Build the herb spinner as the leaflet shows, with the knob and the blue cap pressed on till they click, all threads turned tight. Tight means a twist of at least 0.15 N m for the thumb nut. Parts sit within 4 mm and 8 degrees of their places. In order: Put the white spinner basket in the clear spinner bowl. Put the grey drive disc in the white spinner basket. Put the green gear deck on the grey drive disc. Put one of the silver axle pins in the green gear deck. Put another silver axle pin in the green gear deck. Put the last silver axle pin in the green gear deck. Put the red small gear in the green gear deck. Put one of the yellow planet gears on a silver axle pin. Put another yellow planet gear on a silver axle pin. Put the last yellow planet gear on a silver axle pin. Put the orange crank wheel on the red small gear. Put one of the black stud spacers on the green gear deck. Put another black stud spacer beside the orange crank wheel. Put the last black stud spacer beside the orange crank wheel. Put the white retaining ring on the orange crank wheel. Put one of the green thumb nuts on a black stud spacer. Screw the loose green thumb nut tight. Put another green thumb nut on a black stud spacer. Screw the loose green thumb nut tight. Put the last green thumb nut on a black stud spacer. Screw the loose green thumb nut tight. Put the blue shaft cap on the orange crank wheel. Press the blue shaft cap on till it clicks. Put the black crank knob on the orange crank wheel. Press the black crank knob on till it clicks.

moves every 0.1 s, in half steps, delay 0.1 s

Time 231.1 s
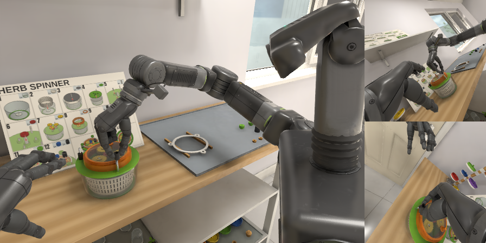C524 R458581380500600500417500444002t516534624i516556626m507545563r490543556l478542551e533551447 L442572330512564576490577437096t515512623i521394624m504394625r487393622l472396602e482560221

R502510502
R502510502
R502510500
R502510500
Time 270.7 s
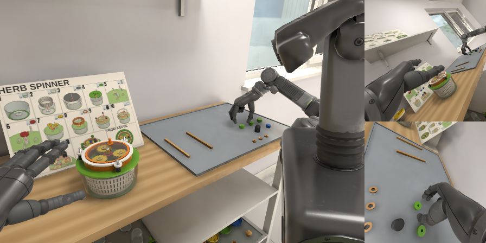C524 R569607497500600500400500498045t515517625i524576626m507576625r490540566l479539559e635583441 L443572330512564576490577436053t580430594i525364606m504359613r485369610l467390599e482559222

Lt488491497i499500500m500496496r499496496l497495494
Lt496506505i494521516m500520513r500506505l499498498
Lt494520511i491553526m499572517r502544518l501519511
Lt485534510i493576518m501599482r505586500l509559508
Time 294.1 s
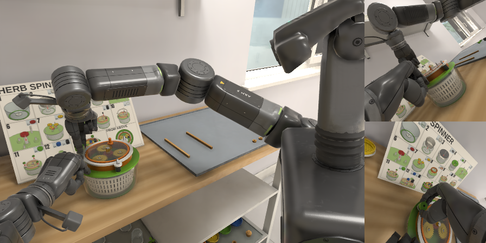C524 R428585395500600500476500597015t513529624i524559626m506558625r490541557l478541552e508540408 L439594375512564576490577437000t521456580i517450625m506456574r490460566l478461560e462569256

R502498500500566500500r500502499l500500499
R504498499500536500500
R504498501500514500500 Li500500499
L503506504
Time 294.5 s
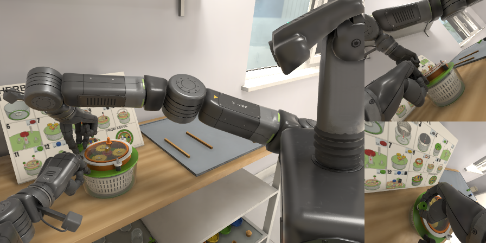C524 R428585394500600500515500599015t515529624i524559626m507558625r490543556l478542551e501547389 L439594375512564576490577437000t521456580i517449625m506456574r490460566l478461560e461569256

Rt505525491i497484494m498488495
Rt504519494i497488495m498491496 Li500501499
Rt502509498i498494498m499496498
R504498501500496500500t499500500i499500500m501500500
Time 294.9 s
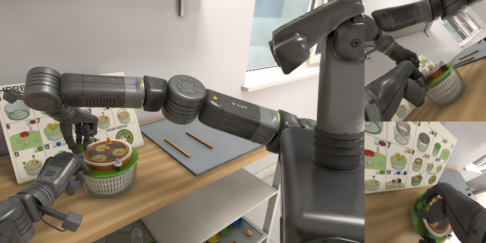C524 R428585394500600500515500599016t515528624i524560626m506558625r490543556l478542551e501547389 L439594375512564576490577437000t521456580i517449625m506456574r490460566l478461560e461569256

R502498502500482500500t500499500i500501500m501501500
R504498501500462500500t500499500i500501500m501502500
R504498501500436500500t500499499i500502499m501502499
R502498502500412500500t500497500i500503500m501504500
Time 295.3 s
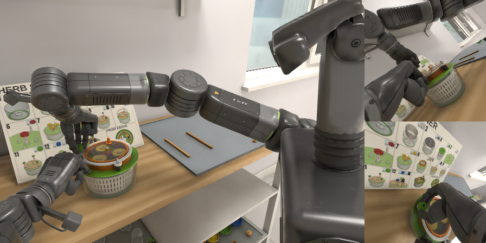C524 R428585394500600500497500600020t515526624i524562626m507560625r490543556l478542551e502545395 L439594375512564576490577437000t521456580i517449625m506456574r490460566l478461560e461569256

R502498502498400500500t500494500i500510499m500509500r500498504l501499504
R504498499498396500500t500497500i499508499m499508500l500499503
R504496499500394500500t500500501i499504500r500498506l501498505
R502498500500394500500t500502500l500499503
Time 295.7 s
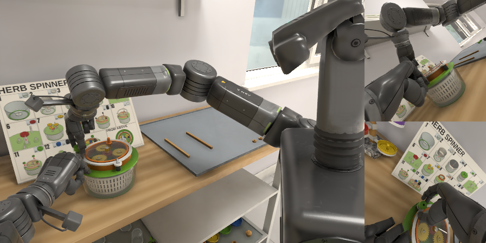C524 R428585394500600500427500569033t515522624i524571625m507569625r490541560l478540554e513543421 L439594375512564576490577437000t521456580i517449625m506456574r490460566l478461560e461569256

R502498502498394500500m499500500r500500504l500500503
R502500502498392500500r500500502l500500503
R502498502498396500500r500500502l501500502
R502500502500398500500r500500502
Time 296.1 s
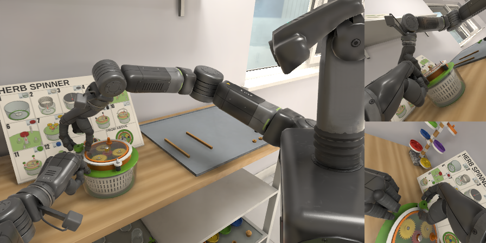C524 R429585394500600500401500510031t515524624i523570626m506570625r490541564l478540558e519548432 L439594375512564576490577437000t521456580i517449625m506456574r490460566l478461560e461569256

R500500502500398500500l501500501e497540509
R500500502498398500500r500499501
R500498500498398500500
R502500500500398502500
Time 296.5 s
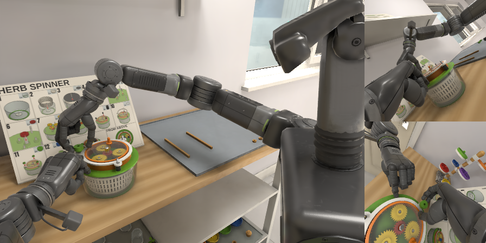C524 R429585395501600500423501436031t515524624i523570626m506570625r490540566l479539559e516558433 L439594376512564576490577437000t521456580i517449625m506456574r490460566l478461560e462569256

R502500498500406502500
R502500500500422502500e446484413
R502498500500440500500 Li500500499
R502496502502466502500
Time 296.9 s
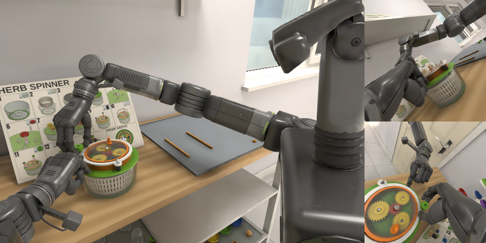C524 R428585394500600499464500407031t515524624i523570626m506570625r490540566l479539559e509559422 L439594375512564576490577437000t521456580i517449625m506456574r490460566l478461560e462569256

hold
hold
hold
hold
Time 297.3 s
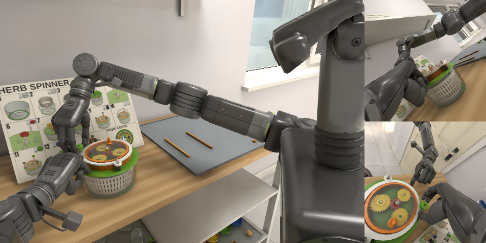C524 R428585394500600500473500404031t515524624i523570626m506570625r490540566l479539559e505556414 L439594375512564576490577437000t521456580i517449625m506456574r490460566l478461560e462569256

Ri500499499
R502498500t500504500i500494499m500496500
R502498500500502500500i500495500
R502498500500504500500t500504500m500496500
R502498500500506500500t500504500i500496500m500496500
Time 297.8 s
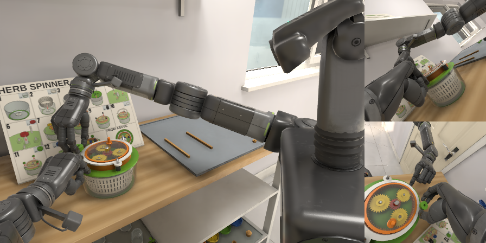C524 R428585394500600500472500404023t515528624i523565625m506566625r490540566l479539559e505556414 L439594375512564576490577437000t521456580i517449625m506456574r490460566l478461560e462569256

R502498500498508500500t500504500i500495500m500496500 Li500501499
R502498500498514500500t500499500m500496500
R502500502500532500500t500501500i500499500m501500500
R502500502500552500500t501513496i499496498m500496498r500501499l500500499
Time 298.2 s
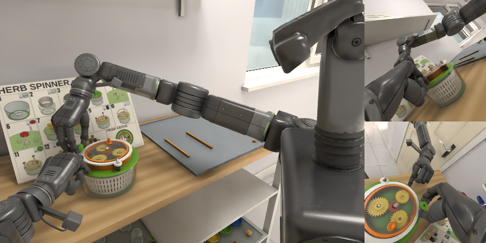C524 R428585394500600500461500408020t515527625i524562626m506563625r490540566l479539559e508557420 L439594375512564576490577437000t521456580i517449625m506456574r490460566l478461560e462569256

R505498503500574500500t503525491i498491496m499491495r500500497l500500497e549502579 Li500501499
R504498501500592500500t504531487i498486494m499486493 Li500501499
R504498499498600500500t503529489r500500497l501500497 Li500501499
R502496500498602502500t503527489i498485495r500500497e533462529 Li500501499
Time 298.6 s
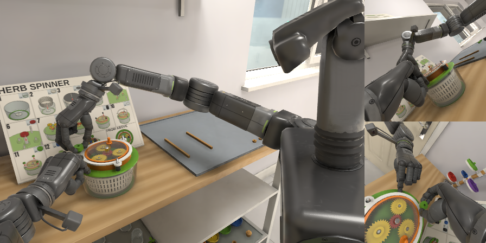C524 R428585394501600501416501445015t515532624i524561625m506563624r490540563l479540556e518556434 L439594375512564576490577437000t521456580i517449625m506456574r490460566l478461560e462569256

R502496500498600500500i497486495m499486494r500500497l500500498 Li500501499
R502496500500602500500r500500497l500500498 Li500501499
R502498500500606500500e490448465 Li500501499
R500498500500612500500t504524491i497487496m500488495r500501497l500501498 Li500501499
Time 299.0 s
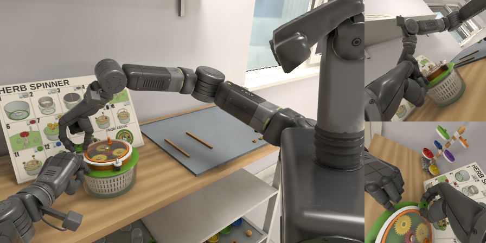C524 R428585394501600500400501503015t514532624i524561625m505562624r491540559l479540554e520549435 L439594375512564576490577437000t521456580i517449625m506456574r490460566l478461560e462569256

R500496500500616500500t505526489i497486495m500487494l500501498 Li500501499
R500498500500620500500t504519494i498490497m500490497e453472406 Li500501499
R500498502500620502500t504520493i498489496m500490496r499501499l500501499
R502496502500616500500t504524491i498488495m500489495
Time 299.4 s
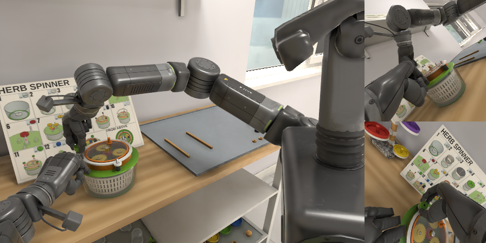C524 R428585394500600500433500574015t515531624i524561625m506562625r491541557l479541552e514541421 L439594375512564576490577437000t521456580i517449625m506456574r490460566l478461560e462569257

R502498500500612500500t504529488i497486495m500487494r499501499l500501499
R502496500500596500500r500502499
R502498502500576500500
R504498501500552500500 Li500502499
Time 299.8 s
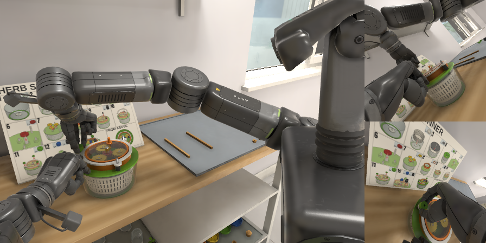C524 R428585394500600500503500600015t514531624i523561625m506562625r490543556l478542551e502546394 L438594375512564576490577437000t521456580i517449625m506456574r490460566l478461560e462569257

R504498501500528500500 L504508501
Rt505522492i498489496m500490495 L504506501
R504498501t505520493i499490496m500491496
hold
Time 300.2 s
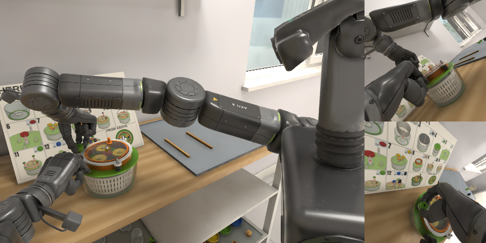C524 R428585394500600500516500599016t515531624i523561625m506562625r490543556l478542551e500548387 L439594375512564576490577437000t521456580i517449625m506456574r490460566l478461560e462569257

Rt503516495i498492498m500492497
R504498501500498500500t501506498i499497499m500497499
R504498501500494500500t499500500i499500500m500501500
R502498502498478500500t500499500i500501500m500501500
R502498502498458500500t500499500i500502500m500502500
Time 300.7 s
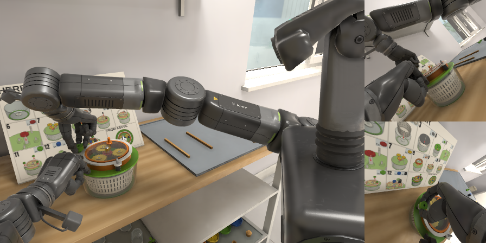C524 R428585394500600501514499599018t515530624i524562625m506563625r490543556l478542551e501548388 L439594375512564576490577437000t521456580i517449625m506456574r490460566l478461560e462569257

R504498501500436500500t500498500i500502500m500502500
R504498501500418500500t500495500i500505500m500505500r500500501l500500501
R504498501500406500500t500494500i500505500r500498504l500498504
R504498501498400500500t500496500i500504500r500499503l500499503
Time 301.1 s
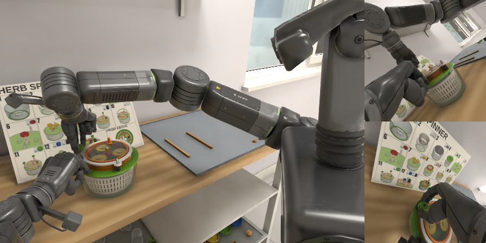C524 R428585394500600500466500594027t515526624i524567625m506568625r490543556l478542551e508543411 L439594375512564576490577437000t521456580i517449625m506456574r490460566l478461560e462569256

R504498499498396500500t500499500r500498506l501498505e545504596 Li500503499
R502498502498394500500r500500504l500500503
R502498502500392500500r500500504l500500503
R502498502498392500500r500500502l500500502e537536567
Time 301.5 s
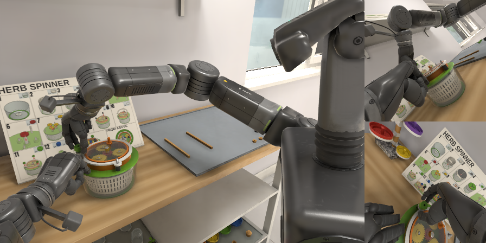C524 R428585394500600500412500548031t515523624i524569625m506570625r490541563l478540557e517546429 L439594375512564576490577437000t521456580i517449625m506456574r490460566l478461560e462569256

R502498500498394500500r500500502
R500498500498396500500
R500498500498398500500r500499501l501500501
R500500502500400500500r500499501
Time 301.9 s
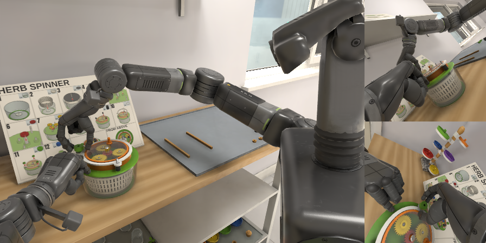C524 R428585394501600500403501477031t515523624i524569625m506570625r490541565l478540558e519554435 L439594375512564576490577437000t521456580i517449625m506456574r490460566l478461560e461569256

R502500500500398502500
R502500500500400502500l500499501
R502500500500406500500
R502498500500424500500 Li501503498
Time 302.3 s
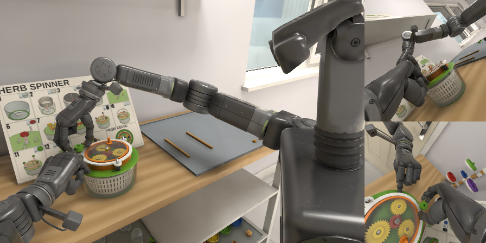C524 R428585395500600500440500420031t515523624i524569625m506570625r490540566l479539560e511559426 L439594376512564576490577437000t521456580i517449625m506456574r490460566l478461560e462569256

R502498498500442500500
R504498499500460502500
hold
hold
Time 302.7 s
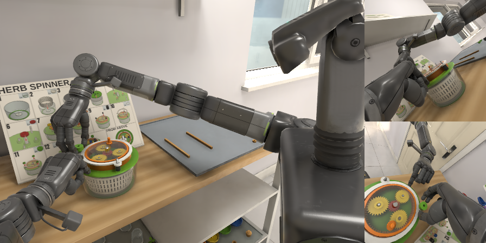C524 R428585394500600500471500404031t515523624i524569625m506570625r490540566l478539560e505557414 L439594375512564576490577437000t521456580i517450625m506456574r490460566l478461560e461569256

hold
hold
Ri500499500m500499500
R502498502t500505500i500495500m500495500 Li500502499
R503498504500502500500
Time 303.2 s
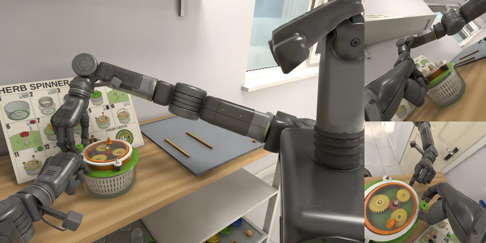C524 R428585394500600500473500404030t515524624i524569625m506569625r490540566l478539560e504556413 L439594375512564576490577437000t521456580i517450625m506456574r490460566l478461560e461569256

R504498501i500495500m500495500 Li500502499
R504498501500504500500t500504500i500495500m500495500 Li500502499
R504498501500510500500t500504500i499500500m500495500
R504500501500516500500t500501500m500499500
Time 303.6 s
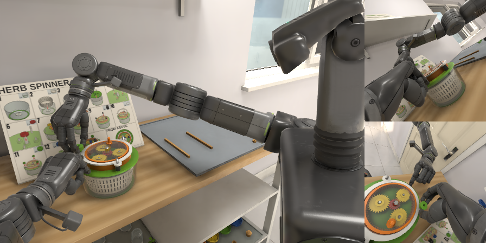C524 R428585394500600500471500404019t515529624i524564626m506563626r490540566l478539560e505557415 L439594375512564576490577437000t521456580i517450625m506456574r490460566l478461560e461569256

R504500501500532500500t501510497i499493498m500495497r500500499l500500499e525508555
R504500501500550500500t502519493i499487496m499490495r500500497l501500497
R504498501500574500500t503523491i498485495m499488494
R504498499500592500500t504526490i497484495m499487494r500500497l501501497
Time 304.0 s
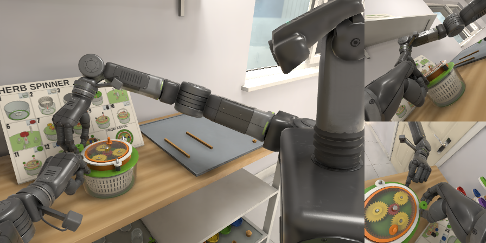C524 R428585395500600501452501412016t514531624i524563625m506562625r490540564l479539559e510558424 L439594375512564576490577437000t521456580i517450625m506456574r490460566l478461560e462569256

R504496499498600502500t505527489i497483494m499486494r500500497l501501497e547476555
R502496500498602502500r500500497 Li500502499
R502498500498602500500t506527489m500487494r500500497l500500498
R502498498500604500500r500501497l500500498
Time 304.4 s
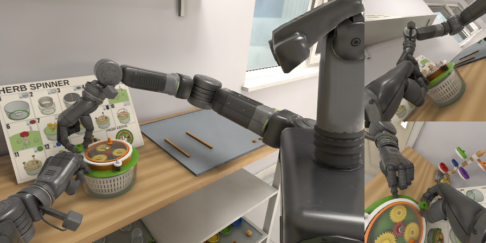C524 R428585395500600500408500460014t513532623i524562625m505560625r490540561l479540555e519555435 L439594376512564576490577437000t521456580i517450625m506456574r490460566l478461560e462569256

R502498498500604500500e489448465
R500498498500610500500r499501498l500501498
R500498500500616500500 Li500501499
R500498500500618500500 Li500501499
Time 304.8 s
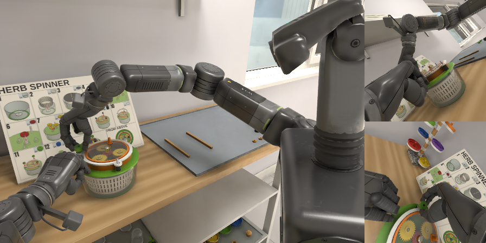C524 R428585395500600500405501532015t514532624i524562625m506560624r490541558l479540552e518545430 L439594376512564576490577437000t521456580i517450625m506456574r490460566l478461560e461569256

R500498500502620500500t506528488r500501499l500501499e445486391 Li500501499
R500496500502618500500 Li500501499
R500496500502614500500
R502496500500596500500t507529488i497485494m499489495r500502499
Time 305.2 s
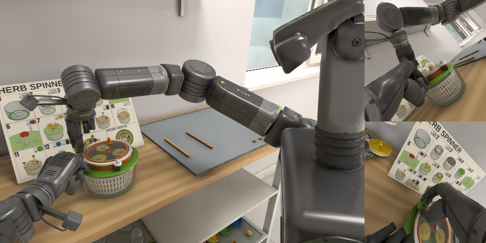C524 R428585394500600500467500594015t513531624i524561625m506560624r490542556l478542551e505543405 L439594375512564576490577437000t521456580i517449625m506456574r490460566l478461560e462569256

R502498502500576500500
R502498502500548500500 Li500502499
R504498501 Li500502499
R505498503498506500500 Li500502499
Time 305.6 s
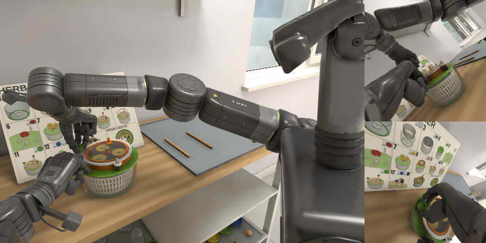C524 R428585394500600501510499599015t513531624i524561625m505560625r490543556l478542551e501547391 L439594375512564576490577437000t521456580i517449625m506456574r490460566l478461560e462569256

Li500502499
Li500502499
Rt505518494i498491497m500493497
R502498502500498498500t501503499i500498499m500499499
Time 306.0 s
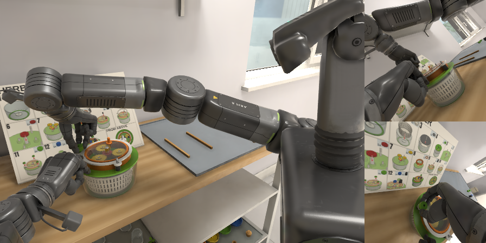C524 R428585394499600501513500599015t513531624i524561625m505560625r490543556l478542551e501548390 L439594375512564576490577437000t521456580i517449625m506456574r490460566l478461560e462569256

R502498502498488498500t500499500i500501500m500501500
R502498502498470498500t500499500i500501500m500502500 Li500503499
R504498501498448500500t500499500i500502500m500502500
R504498501500422500500t500499500i500503500m500502500
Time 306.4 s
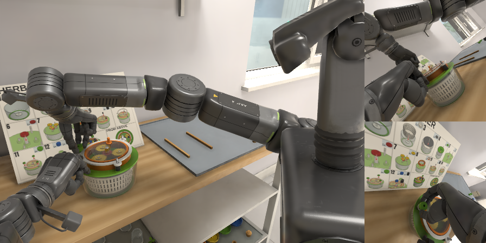C524 R427585394500600500499500600020t513528624i524563625m505562625r490543556l478542551e503545398 L439594375512564576490577437000t521456580i517449625m506456574r490460566l478461560e461569256

R504498501498404500500t501495500i500506500m500507500r500498502l500499502
R504498501498396500500t501495500m501506500r500499504l500499503
R504498501498392500500t502496500m501505500r500498507l501497504
R504498499500394500500t501499500l501499505e544516588
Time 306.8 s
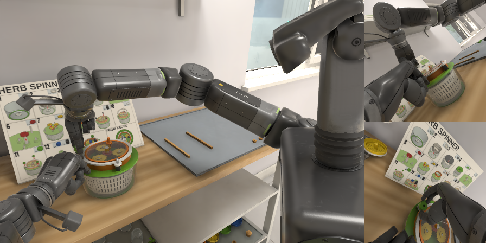C524 R428585395500600500439500579030t514523624i524569625m506568625r490542559l478540553e512545420 L439594375512564576490577437000t521456580i517449625m506456574r490460566l478461560e462569256

R502498500500392500500t501501500r500500504
R502498500500394500500r500500502l500500503e534532563
R502500502498396500500r500500502 Li500503498
R502498502498398500500l500500502
